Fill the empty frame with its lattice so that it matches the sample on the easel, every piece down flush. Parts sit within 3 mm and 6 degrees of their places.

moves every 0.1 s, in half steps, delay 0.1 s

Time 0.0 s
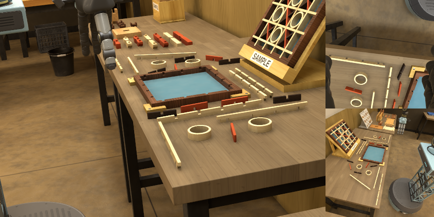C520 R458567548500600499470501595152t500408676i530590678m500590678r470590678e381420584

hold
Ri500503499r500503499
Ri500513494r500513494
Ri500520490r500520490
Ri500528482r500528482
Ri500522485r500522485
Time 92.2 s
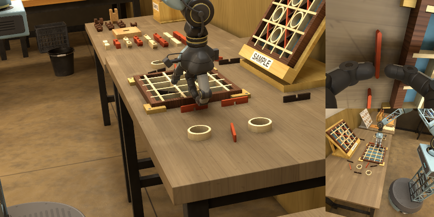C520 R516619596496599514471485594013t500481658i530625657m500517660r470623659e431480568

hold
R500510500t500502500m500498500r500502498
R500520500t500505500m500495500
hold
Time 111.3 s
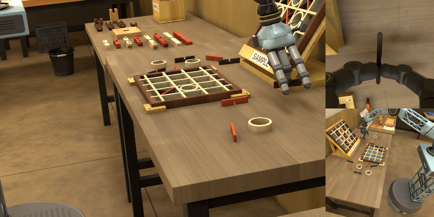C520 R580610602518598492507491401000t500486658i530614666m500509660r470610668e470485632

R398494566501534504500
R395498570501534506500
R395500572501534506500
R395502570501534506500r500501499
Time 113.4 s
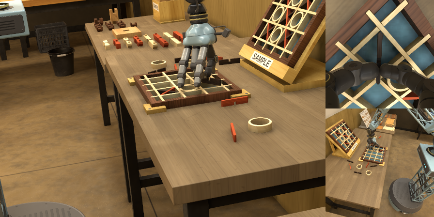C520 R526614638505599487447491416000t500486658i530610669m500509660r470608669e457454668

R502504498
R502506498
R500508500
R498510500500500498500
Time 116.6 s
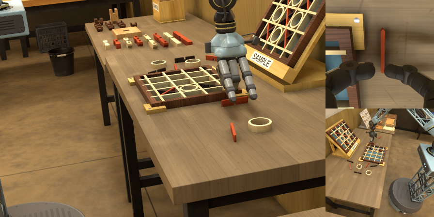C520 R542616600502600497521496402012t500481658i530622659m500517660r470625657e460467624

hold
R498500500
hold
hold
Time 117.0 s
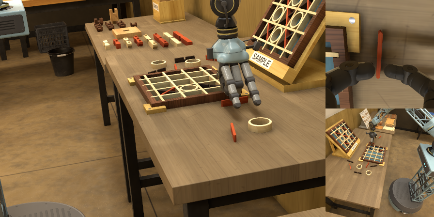C520 R542619599502600497525496403012t500481658i530622659m500517660r470625657e461469622

hold
R500510500t500504500i500503497m500496500
R500520500t500505500m500494500
R500518500t500505500
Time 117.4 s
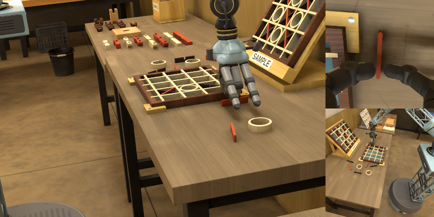C520 R542620599502600497525496403009t500482658i530622659m500515661r470625657e461470622

Rt500505500i500503497m500494500
Rt500504500m500494500
Rt500504500
Rt500500499m500498499
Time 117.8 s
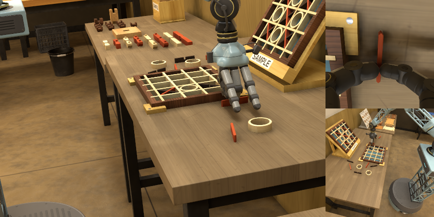C520 R542621599502600497525496403000t500487659i530621660m500510661r470625657e462471622

Rt500501498i500501499m500496497r500497502
Ri500498501r500495505
Rt500503498i500497502m500495497r500494505
R500496500i500498502r500492506
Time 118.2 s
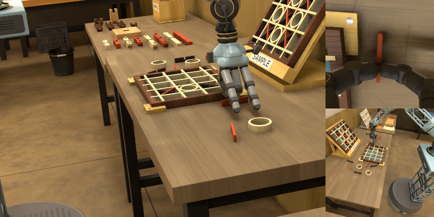C520 R542622599502600497525496403000t500486658i530617663m500509661r470621660e462471622

R500474500r500492506
R497450506500496500500i500502499r500493505
R483438537498472502500r500494504
R467448575497448506500
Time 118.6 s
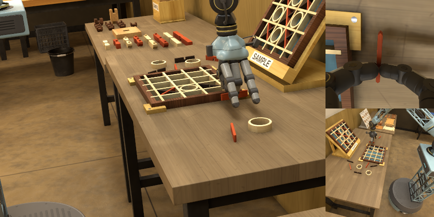C520 R541615600502600496527496404000t500486658i530615665m500509661r470613666e460467623

R456468604497434506500e478446532
R453488609497432506500i500499501r500498501
R452502603497436506500
R460508594497442506500
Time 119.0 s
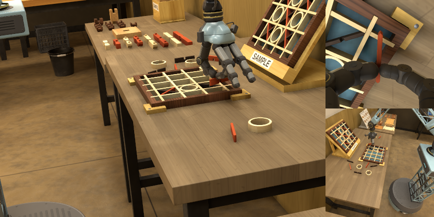C520 R533609621501600494568495426000t500486658i530615665m500509661r470609669e456456630

R471518566497458504500
R483522537500476502500
R493518513500490502500
hold
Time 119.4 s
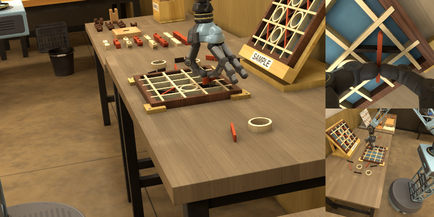C520 R527613633501600492585496447000t500486658i530614666m500509661r470608669e456454636

hold
hold
hold
hold
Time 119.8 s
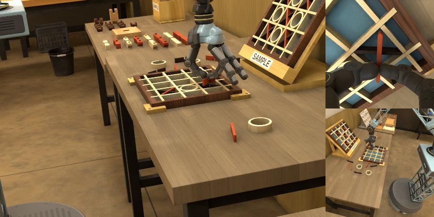C520 R528613633500600492585496447000t500486658i530614666m500509661r470608669e456454637

R498500500
R498504500
R498506500
R500508502
R502506502
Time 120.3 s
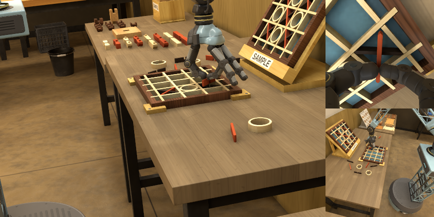C520 R527614633500600492585496447000t500486658i530614666m500509661r470608669e456455637

R501504504
R502504502
R500508502
R500510500
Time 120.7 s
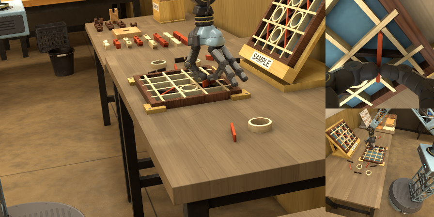C520 R528615634500600492585496447000t500486658i530614666m500509661r470608669e457455637

R500510500
R500510498500500498500
R500512498502500498500
R498512498
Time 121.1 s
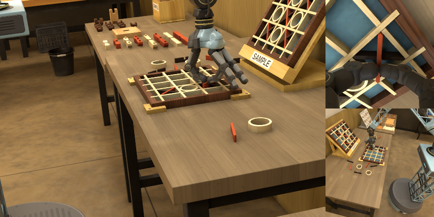C520 R528617634501600492585495447000t500486658i530614666m500509661r470608669e458457637

R500510498
R500508500
hold
hold
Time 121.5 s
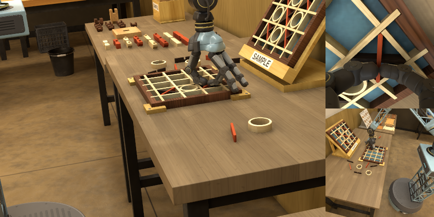C520 R528620633501600493585496447000t500486658i530614666m500509661r470608669e459458636

hold
Rt500503499i500501499m500496499
R500498500t500501500i500501500m500499500
Rt500499500m500501500
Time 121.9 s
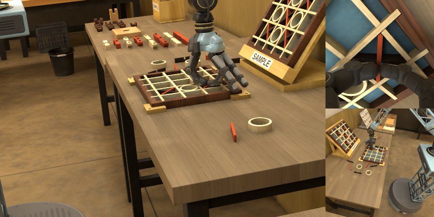C520 R528620633501600493585496447000t500486659i530614666m500509661r470609669e459458636

R500496500i500501500
Rt500498500m500502500
R500494500t500497500i500502498m500504500r500504498
R501478494t500494499i500505496m500507499r500510493
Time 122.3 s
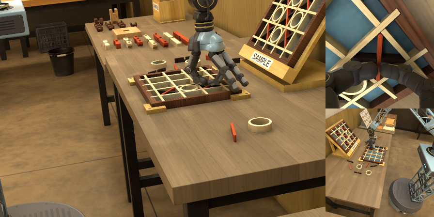C520 R528619633501600493585496447002t500485659i530615666m500510661r470609669e458458636

R507460483500500498500t500495499i500508493r500512491
R520452447t500497499i500510492r500510492e480482457
R534458409500500498500i500508493r500507494
R545472380i500505496r500505496
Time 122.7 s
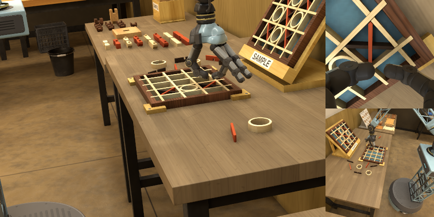C520 R530611626502600493585495447012t500480658i530619662m500516660r470621660e456455633

R548484377502500498500i500504496
R548494377501500496500
R549498373501500496500
R548500375501500496500e500552427
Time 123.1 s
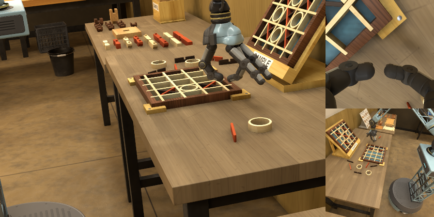C520 R540608601503600494585494447013t500480657i530624658m500517660r470625657e454460618

R548500375e499558429
R548500375499500496500e500562435
R550502375499500494500
R550508377
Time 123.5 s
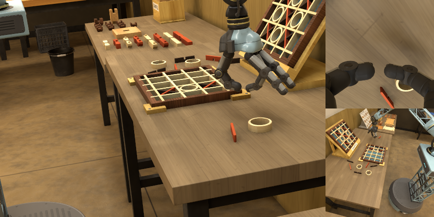C520 R550608575505600495585493448013t500480657i530624657m500517660r470625657e455472603

R545514378501500496500
R540528396
R532538417499500496500
R521544453
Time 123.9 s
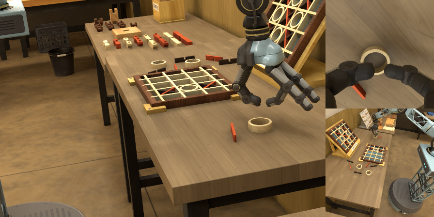C520 R559612551506600496585492448013t500480657i530624657m500517660r470625657e456492593

R510540481
R504524501
hold
R500500502
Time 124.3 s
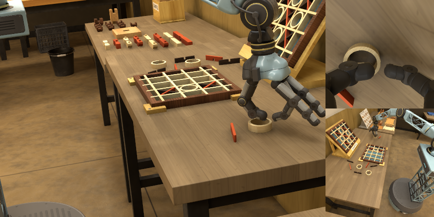C520 R561619546507600495585491448013t500480657i530624657m500517660r470625657e458504591

hold
hold
hold
R502508502t500503500m500497500
R502518500t500505500m500495500
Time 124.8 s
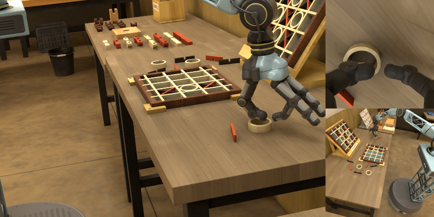C520 R561619546508600495585490448013t500480657i530624657m500517660r470625657e458503591

R500518500
Rt500504500m500495500
Rt500504500m500495500
Rm500495500
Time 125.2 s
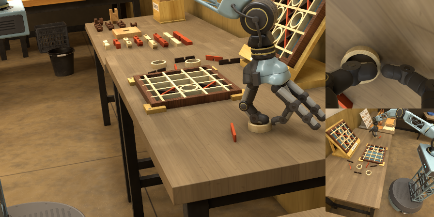C520 R561622546508600495585491448004t500485657i530624657m500512660r470625657e458506591

Rt500504500m500496500
Rt500500499i500499501m500498498r500499501
Rt500501499i500495505m500496497r500494505
Ri500493506r500493506
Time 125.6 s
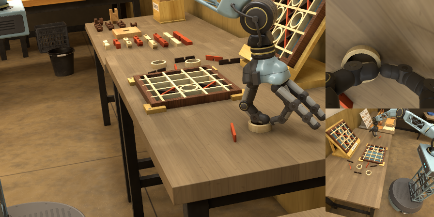C520 R561621546508600495585490448000t500486658i530624657m500510661r470625657e458505591

Rt500502499i500493506m500495498r500493506
Ri500494505r500492506
R500482502i500494504r500493505
R500452500
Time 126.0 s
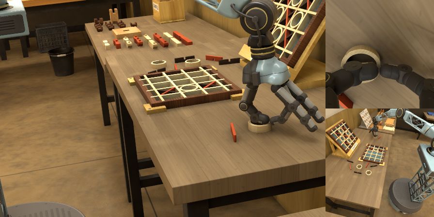C520 R561621546508600495585490448000t500486658i530617663m500509661r470617664e458505591

R494430519i500498502r500495503e486434497
R484432552i500496503r500496503e478406506
R475446587e478392520
R469466610500500500500i500498501r500498501
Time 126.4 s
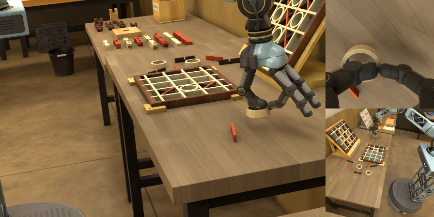C520 R559610551508600494585490448000t500486658i530613666m500509661r470610668e456493591

R462482623
R459494629500500500500i500499500
R461496629
R461498629500500500500
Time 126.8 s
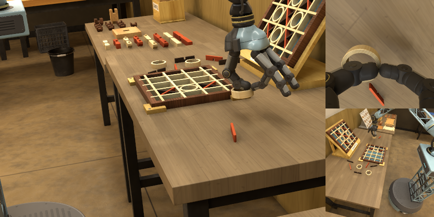C520 R552606575509599494584489448000t500486658i530610668m500509661r470608669e453472601

R461500629e498444563
R461500629500500500500e498450563
R461500629
R461500629
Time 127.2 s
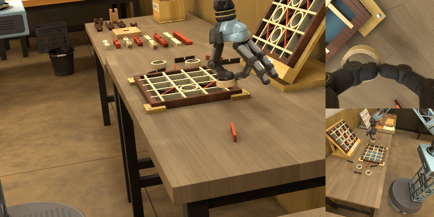C520 R544606602510599493584488447000t500486658i530609669m500509661r470608669e453459615

R461500629500500500500
R462502627
R462506625
R466516614e503488572
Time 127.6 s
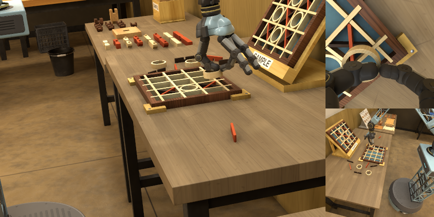C520 R537606629511599493584487447000t500486658i530609669m500509661r470608669e453451632

R472524592500500500500e507498558
R481532557
R493530527
R497520507
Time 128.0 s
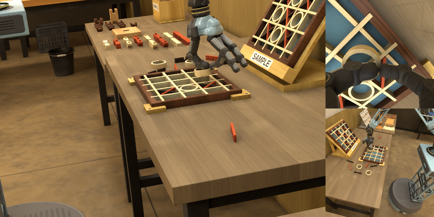C520 R531610648511599493584487447000t500486658i530609669m500509661r470608669e455450645

hold
hold
hold
hold
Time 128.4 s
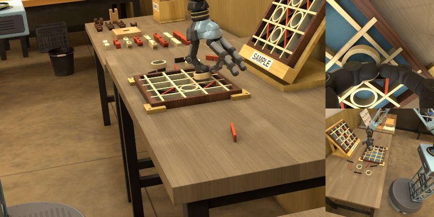C520 R531613649511599493584487447000t500486658i530609669m500509661r470608669e456451646

R500500500
R500502500
R500508500
R500510500
R498508500
